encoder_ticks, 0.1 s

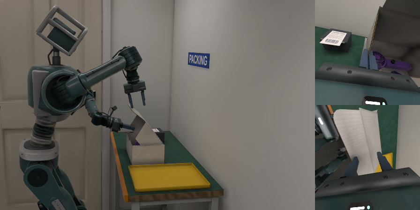R joints 120 8 -106 93 -73 77 -2, 442 29 293, 21 -2 -98, 97 -12 21, 55. L joints 56 53 -104 130 -31 -74 101, 448 153 132, 95 -14 -27, -15 -99 -2, 2. Torso joints 425. Base. Camera -26 -1606 594, 33 93 -17, 94 -33 3
3409,2137,842,3112,1216,2929,2026,55,2685,2650,867,3527,1696,1201,3198,2,425,0,0,2048

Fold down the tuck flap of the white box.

3388,2133,824,3142,1190,2900,2060,56,2687,2653,867,3528,1700,1207,3196,1,425,0,0,2048
